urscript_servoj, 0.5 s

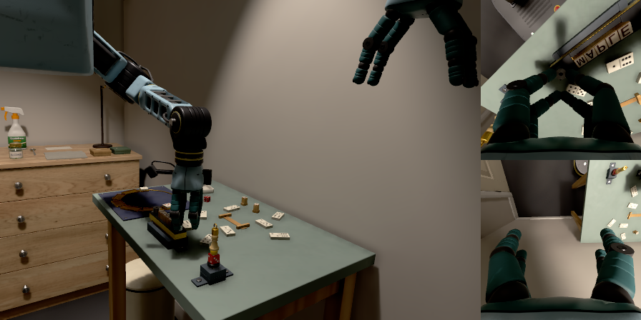R joints 102 70 -89 99 -84 102 120, 462 -359 381, 0 0 -100, 0 100 0, 112, tips 19 -66 131, 19 66 131, -19 66 131, -19 -66 131. L joints 56 20 -98 102 -126 79 141, 324 10 59, 0 0 -100, 60 80 0, 11, tips 19 14 130, 19 -14 130, -19 -5 127, -19 6 127. Torso joints 821. Base. Camera 7 -599 343, 58 79 -20, 81 -58 6
servoj([1.7871, 1.2152, -1.5455, 1.7309, -1.4590, 1.7831, 2.0994]) # right
rq_move(0) # right
set_thumb([0.019, -0.066, 0.131]) # right
set_index([0.019, 0.066, 0.131]) # right
set_middle([-0.019, 0.066, 0.131]) # right
set_ring([-0.019, -0.066, 0.131]) # right
servoj([0.9736, 0.3521, -1.7158, 1.7792, -2.2058, 1.3756, 2.4588]) # left
rq_move(229) # left
set_thumb([0.019, 0.014, 0.130]) # left
set_index([0.019, -0.014, 0.130]) # left
set_middle([-0.019, -0.005, 0.127]) # left
set_ring([-0.019, 0.006, 0.127]) # left
set_torso([0.821])
set_base([0.000, 0.000, 0.0000])

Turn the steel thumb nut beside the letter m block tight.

servoj([1.7866, 1.2155, -1.5458, 1.7319, -1.4593, 1.7823, 2.1002]) # right
servoj([1.1591, 0.2889, -1.9381, 1.8283, -2.1104, 1.2425, 1.3101]) # left
rq_move(255) # left
set_thumb([0.019, 0.002, 0.125]) # left
set_index([0.019, 0.007, 0.121]) # left
set_middle([-0.019, 0.005, 0.122]) # left
set_ring([-0.019, -0.005, 0.122]) # left
set_base([0.000, 0.000, 0.0002])
